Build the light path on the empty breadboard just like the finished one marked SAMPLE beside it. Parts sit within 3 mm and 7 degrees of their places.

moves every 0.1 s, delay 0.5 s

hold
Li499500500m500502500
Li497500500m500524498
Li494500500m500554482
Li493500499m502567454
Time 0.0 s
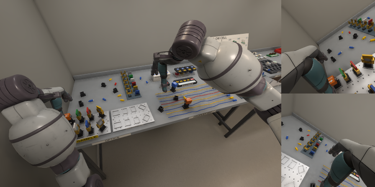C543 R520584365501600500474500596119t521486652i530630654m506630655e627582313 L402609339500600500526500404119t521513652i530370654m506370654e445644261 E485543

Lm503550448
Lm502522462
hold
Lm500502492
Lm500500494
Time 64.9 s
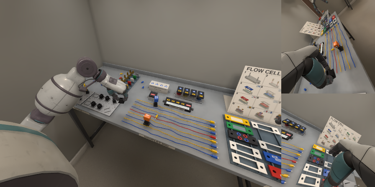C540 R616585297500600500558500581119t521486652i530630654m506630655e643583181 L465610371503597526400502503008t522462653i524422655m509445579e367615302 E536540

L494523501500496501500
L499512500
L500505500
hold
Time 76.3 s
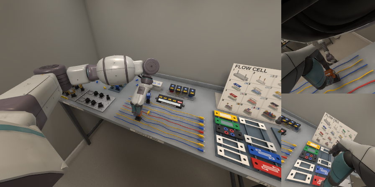C540 R616585297500600499558500581119t521486652i530630654m506630655e643583181 L493621356500600501535499594009t522463653i524422655m509446585e401567357 E536540

L472474518499474499500m500499498
L469483520499471499500e456480479
L469489520500470500500e457480477
L470493520500470500500e460481476
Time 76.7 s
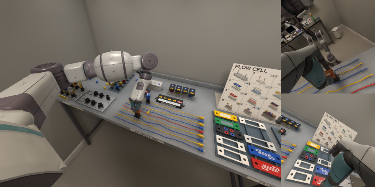C540 R616585297500600499558500581119t521486652i530630654m506630655e643583181 L491613357500600501529499596009t522463653i524422655m509446581e399565356 E536540

L469497519500471499500
L469498520500471499500
L469499520500471500500
L470500519500471500500
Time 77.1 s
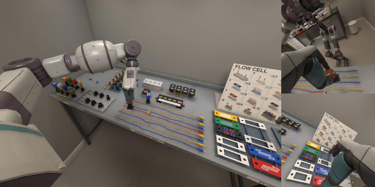C540 R616585297500600500558500581119t521486652i530630654m506630655e643583181 L480603364500600501491499600009t522463653i524422655m509445579e384558350 E536540

L470500519500471499500
L469500519500470499500
L469500520501470500500
L469500520501471500500
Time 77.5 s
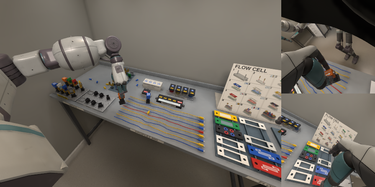C540 R616585297500600500558500581119t521486652i530630654m506630655e643583181 L467601373500600500450500586009t522463653i524422655m509445579e368550340 E536540

L470500519501471499500
L470501519500470499500
L470501519500470500500e483484473
L470501519501471500500e485486474
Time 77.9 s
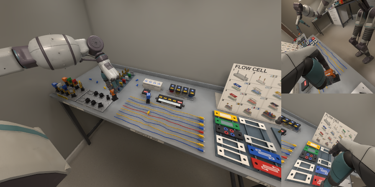C540 R616585297500600500558500581119t521486652i530630654m506630655e643583181 L454601381500600500418500557009t522463653i524422655m509445579e355543327 E536540

L470501519501471500500
L470502519501471500500
L470502519501471500500
L470503519501471500500
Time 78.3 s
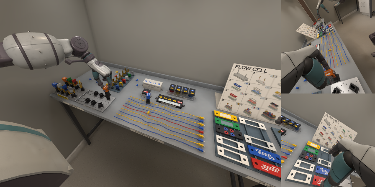C540 R616585297500600500558500581119t521486652i530630654m506630655e643583181 L441602389500600500401500516009t522463653i524422655m509445579e346534315 E536540

L470504519501470500500
L470505519500470500500t502490498m500499500
L470506519500471500500
L471509519501471500500e501484495
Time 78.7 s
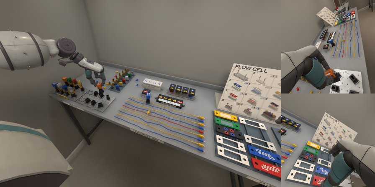C540 R616585297500600500558500581119t521486652i530630654m506630655e643583181 L428602398500600500404500474009t522463653i524422655m509445579e340528305 E536540

L471512519501471501500e502484497
L473517517501472501500
L476520515501476501500
L485520510501485501500
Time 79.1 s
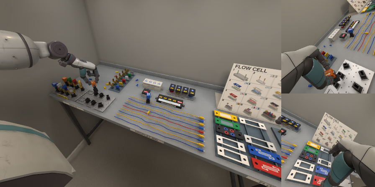C540 R616585297500600499558500581119t521486652i530630654m506630655e643583181 L415603406501600499424500435010t522463653i524422655m509444579e338520299 E536540

L494517505500493501500
L499511501
hold
L500500499501500500500
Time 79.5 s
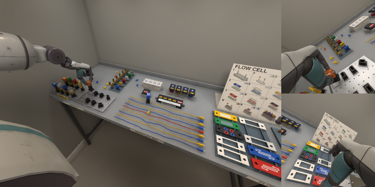C540 R616585297500600499558500581119t521486652i530630654m506630655e643583181 L403609414501600500456500410010t522463653i524421655m509444579e339514298 E536540

hold
L500500500
hold
L500502501499499501500
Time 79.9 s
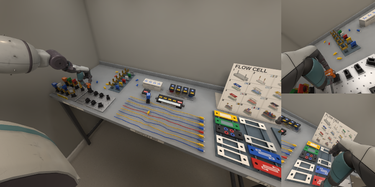C540 R616585297500600499558500581119t521486652i530630654m506630655e643583181 L400615416500600500466500406010t522463653i524422655m509444579e341514300 E536540

L500503501499498502500
L500503501499498502500
L500503501
L500504500
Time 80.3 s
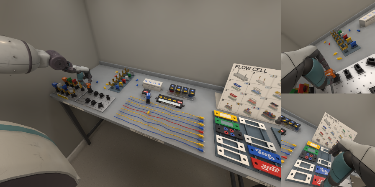C540 R616585297500600499558500581119t521486652i530630654m506630655e643583181 L400614416501600501466501406010t522463653i524422655m509444579e341513300 E536540

L500506500
L500506500
L500505500
L500503500
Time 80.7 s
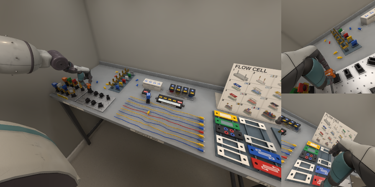C540 R616585297500600499558500581119t521486652i530630654m506630655e643583181 L400616416498600499468499405010t523463653i524422655m509444579e341514301 E536540

hold
hold
L500498501
L500494501
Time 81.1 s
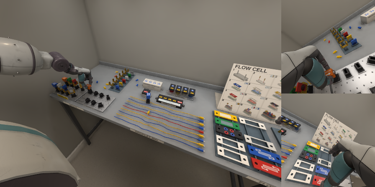C540 R616585297500600499558500581119t521486652i530630654m506630655e643583181 L400618416499600499468499405010t523463653i524422655m509444579e341515302 E536540

L500494500
L500496500501501500500
hold
hold
L500500500
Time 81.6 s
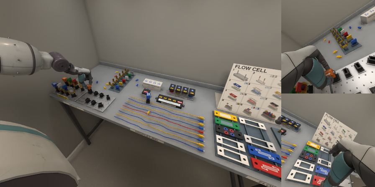C540 R616585297500600499558500581119t521486652i530630654m506630655e643583181 L400618416498600499468499405010t523463653i524422655m509444579e341515302 E536540

hold
hold
hold
L500500500499499500500
